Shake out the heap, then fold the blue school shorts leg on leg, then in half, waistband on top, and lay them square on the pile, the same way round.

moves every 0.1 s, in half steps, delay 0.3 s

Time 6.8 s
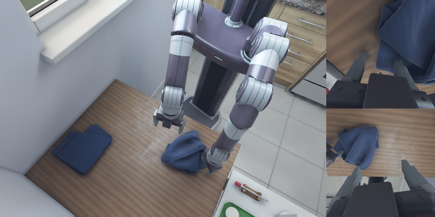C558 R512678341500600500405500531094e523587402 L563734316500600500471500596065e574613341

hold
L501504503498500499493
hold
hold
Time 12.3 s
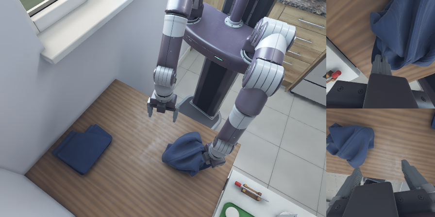C558 R504674354500599483402503520094e518569414 L561715317500600499471500596002e573593345

R470484552483488502500 L490440506
R469484554483486502500 L489440507501496503500
R471484555481486501500 L489440507499494506500
R472484553481486501500 L489440507496494507500
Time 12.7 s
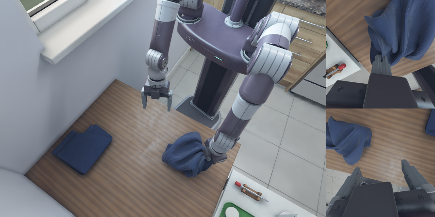C558 R499672363501596471401505512094e515563421 L559704318500600499471501596002e574585348

R472484553481486501500 L488440509496494507500
R472486553483488502500 L486440508498494508500
R473486551483488502500 L487440506497496510500
R475486548483488502500 L485438505495496509500
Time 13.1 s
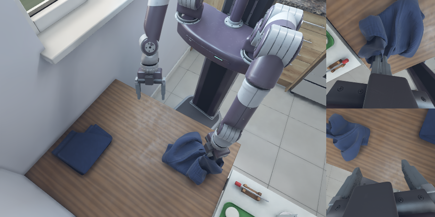C558 R491668375504590457400504501094e511561438 L557690319496600497468501595002e576572354

R476486546483488502500 L484438507496494507500
R479486545486488501500 L484438507498494508500
R478488543486488501500 L484436507498494508500
R480488539488490500500 L484436507496494507500
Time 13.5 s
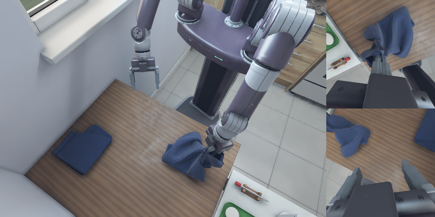C558 R486665384507584447400503493094e511562447 L554679320490599494465502594002e578565358

R482488536488492500500e485500522 L483436509495494509500
R485490531488494500500e480494514 L485438510497494510500e508480518
R488492525490494501500 L483436509498494508500
R493496517 L483436509496494507500
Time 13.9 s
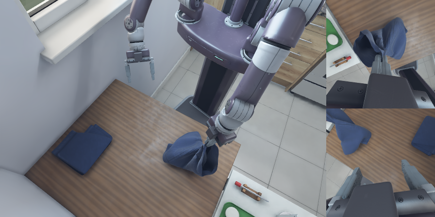C558 R481662392511578439401501484094e509564455 L550666321485598491460502592002e580556366

L482434511496494507500
L481434510497494510500
L481434510497496510500
L481434510497494510500
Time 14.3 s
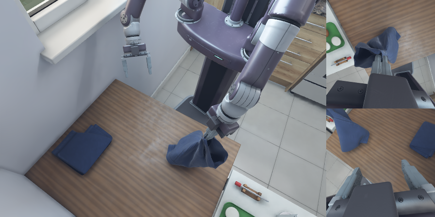C558 R478661397513574434402499480094e506563458 L547653323480597487456503590002e583549373

R502498501 L481432510496494507500
L480432511496494507500
L480432511497494510500
L480432511497494510500
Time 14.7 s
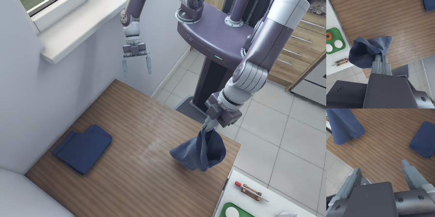C558 R478661397513574434402499480094e506563458 L542639324474595484452502588002e586543381

L478432510496496507500
L478432510496496507500
L478430510497494510500
L479430513497494510500
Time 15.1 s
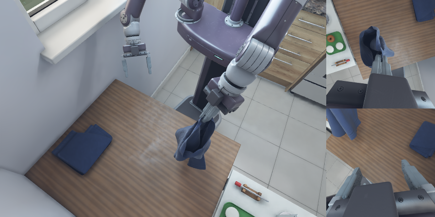C558 R478661397513574434402499480094e506563458 L538625326470593479448502586002e589539389

L477430512497494510500
L476430514497494510500
L477428512495494509500
L477430512496494507500
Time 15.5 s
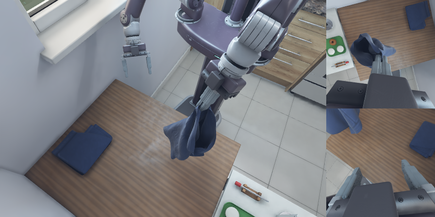C558 R478661397513574434402499480094e506563458 L532609328465590475444501583002e593536396

L477432512498496508500
L485456510499498506500
hold
hold
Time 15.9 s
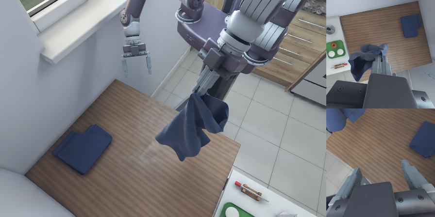C558 R478661397513574434402499480094e506563458 L527597330462588471441501581002e594535398

hold
hold
L503498502
R503498502 L506500501
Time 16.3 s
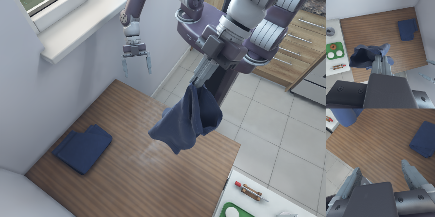C558 R478661397513574434402499480094e506563458 L525591331460587470440500580002e594534399

hold
L503498502
hold
hold
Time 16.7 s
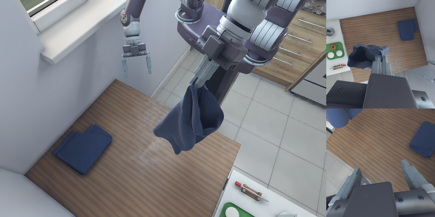C558 R478661397513574434402499480094e506563458 L525592331460587471440500580002e594534399

hold
hold
R503498502
hold
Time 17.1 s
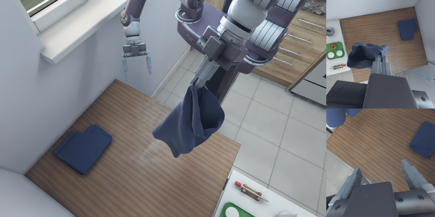C558 R478661397513574434402499480094e506563458 L525592331460587470440500580002e594534399

hold
hold
hold
hold
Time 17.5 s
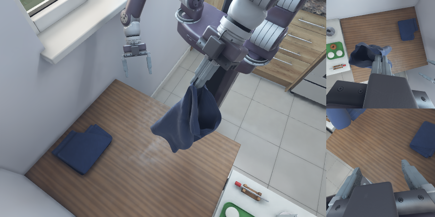C558 R478661397513574434402499480094e506563458 L525592331460587470440500580002e594534400

hold
hold
hold
hold
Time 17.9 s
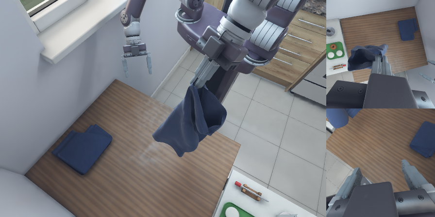C558 R478661397513574434402499480094e506563458 L525592331460587470440500580002e594534399

hold
hold
hold
hold
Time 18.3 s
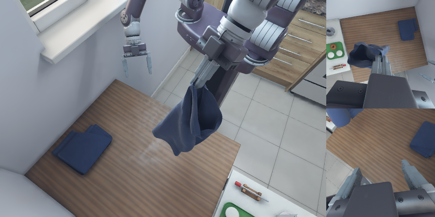C558 R478661397513574434402499480094e506563458 L525592331460587470440500580002e594534399

hold
hold
hold
hold
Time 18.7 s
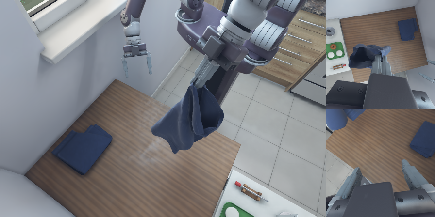C558 R478661397513574434402499480094e506563458 L525592331460587470440500580002e594534399

hold
hold
hold
hold
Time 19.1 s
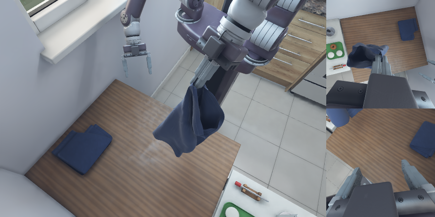C558 R478661397513574434402499480094e506563458 L525592331460587470440500580002e594534399

hold
hold
hold
hold
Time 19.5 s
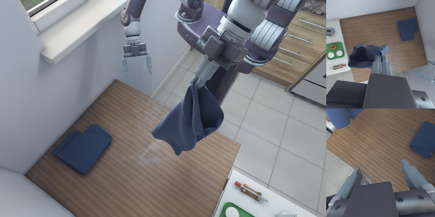C558 R478661397513574434402499480094e506563458 L525592331460587470440500580002e594534399

hold
hold
hold
hold
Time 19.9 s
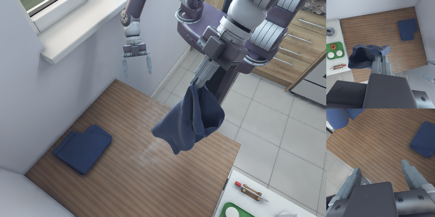C558 R478661397513574434402499480094e506563458 L525592331460587470440500580002e594534400

hold
hold
hold
hold
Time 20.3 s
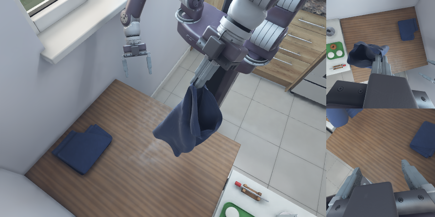C558 R478661397513574434402499480094e506563458 L525592331460587470440500580002e594534399

hold
hold
hold
hold
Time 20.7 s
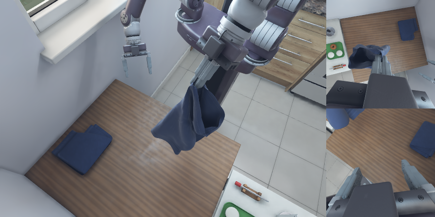C558 R478661397513574434402499480094e506563458 L525592331460587470440500580002e594534400

hold
hold
hold
hold
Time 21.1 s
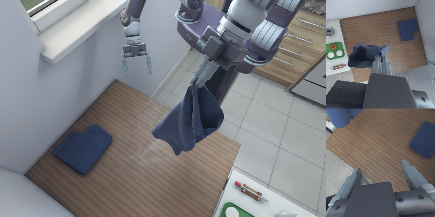C558 R478661397513574434402499480094e506563458 L525592331460587470440500580002e594534399

hold
hold
hold
hold
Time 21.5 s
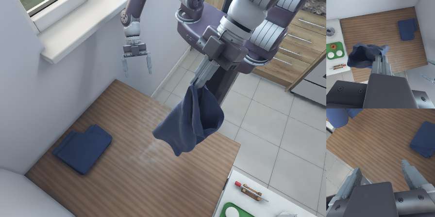C558 R478661397513574434402499480094e506563458 L525592331460587470440500580002e594534399

hold
hold
hold
hold
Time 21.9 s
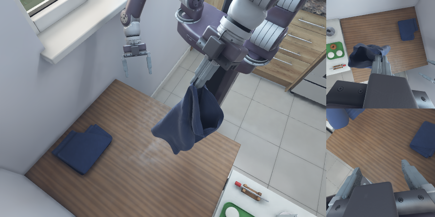C558 R478661397513574434402499480094e506563458 L525592331460587470440500580002e594534400

hold
hold
hold
hold
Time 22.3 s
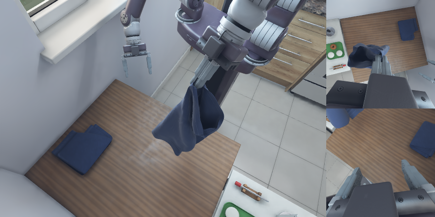C558 R478661397513574434402499480094e506563458 L525592331460587470440500580002e594534399

R502500504500498500500
R505504507503496502500
R506510513510492503500
R510516519515488506500
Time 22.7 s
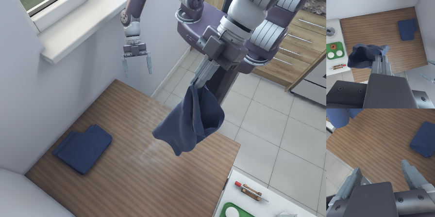C558 R478661397513574434402499480094e506563458 L525592331460587470440500580002e594534399

R510520527519484511500
R511524534523482513500
R505526540525478517500e506498494
R496526544528474520500e507500495
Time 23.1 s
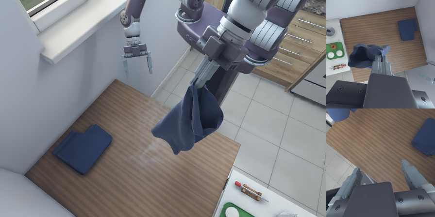C558 R479663400515579440403498475094e506563457 L525592331460587470440500580002e594534399

R489522544529470526500
R478518543531466531500
R469514538529464537500
R459504527525460542500e507490488
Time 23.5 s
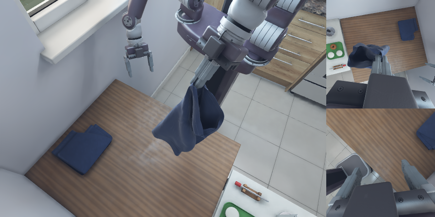C558 R479670409512591460411492456094e507562456 L525592331460587470440500580002e594535400

R451494513521456544500e510494490
R449486496515452546500e510496490
R452478475508448546500e510494487
R460470454502442545500e506490485 Le500498500
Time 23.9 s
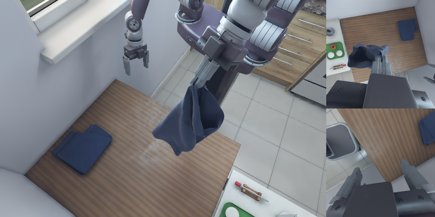C558 R473672415497597477427482434094e508560454 L525592331460587470440500580002e594535399

R472466436497438542500e508492486
R492464422492434539500e510494490 L502498501
R514464411485434531500e509492489 Le500500500
R534474411470458508500e500500488
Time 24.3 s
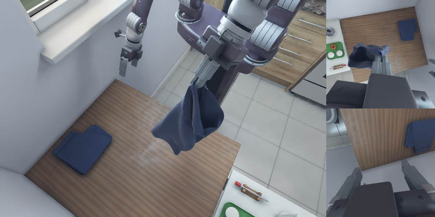C558 R463668410473594478465469412094e509559451 L525592331460587470440500580002e594535399

R540488426455496479500e487510490
R540498447448522454500e478516494
R542502462450532439500e472520496
R551500471456530431500e472520496
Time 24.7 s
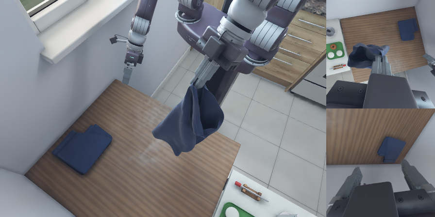C558 R465662390470582452509452413094e510558448 L526592331460587470440500580002e594535399

R558496480464526426500e471518498
R560494488472524424500e472516496 Le500500500
R561490494479520424500e476520498
R560488500485516425500e477520501
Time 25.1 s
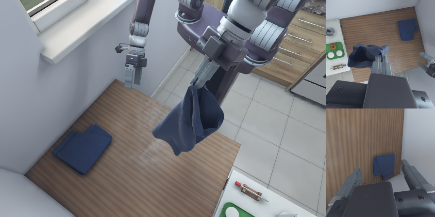C558 R473662383489572432472432432094e506561447 L525592331460587470440500580002e594535399

R557486505490512430500e479518500
R551486511494510434500
R546484512497506441500
R539484513499504449500
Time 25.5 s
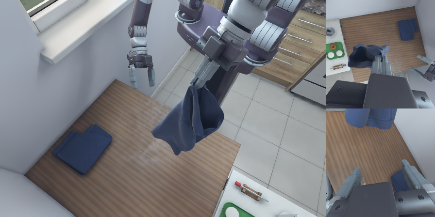C558 R487660381517558421426454450094e501565447 L525592331460587471440500580002e594535400

R533488512500502459500e490510501
R526488510503502467500e496510502 Le500500500
R518490508502500476500e496506502
R510494506501500487500
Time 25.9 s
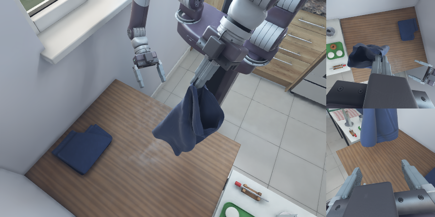C558 R496658383533548419413483454094e497567446 L525592331460587470440500580002e594535400

hold
hold
hold
R502498501
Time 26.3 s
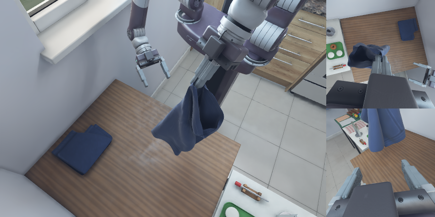C558 R500656384541542419411500455094e496568447 L525592331460587470440500580002e594535399

hold
hold
hold
hold
hold
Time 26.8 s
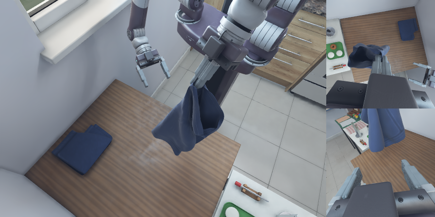C558 R499656384541542419411500455094e496568447 L525592331460587470440500580002e594535400

R502506492497500498500
R503516483493498496500
R502522476490498497500
R500526472489498496500
R501528470488498493500
R502532469486498492500
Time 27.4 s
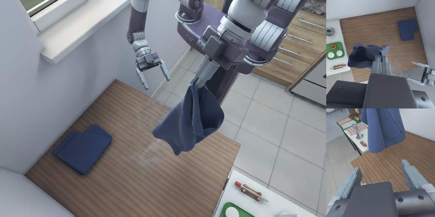C558 R500659382543539418411500454094e495571445 L525592331460587470440500580002e594535400

R501534466486498492500
R500536463485498494500
R501536462485496494500
R500534463484498491500
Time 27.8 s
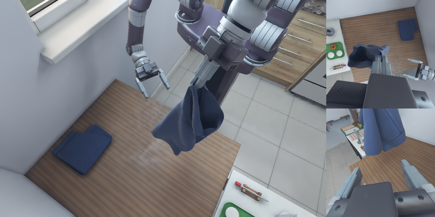C558 R499665374546529416412501452094e491582439 L525592331460587470440500580002e594535400

R499534465486498492500
R500534468486498492500
R502530469487498495500
R502528471489498496500
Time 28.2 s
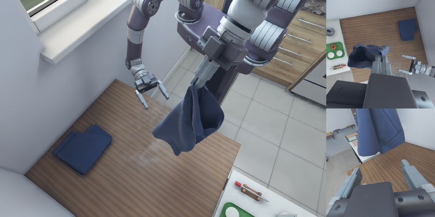C558 R500673366550517415414501450094e488597432 L525592331460587470440500580002e595535400

R500524475490500494500
R499518481491500495500
R499510490
R499502497
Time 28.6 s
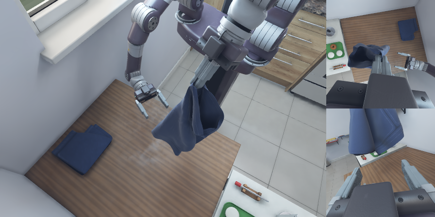C558 R500680359553507415415500447094e488611428 L525592331460587470440500580002e595535400

hold
hold
hold
R502490501e500496500 L501490503e498490499
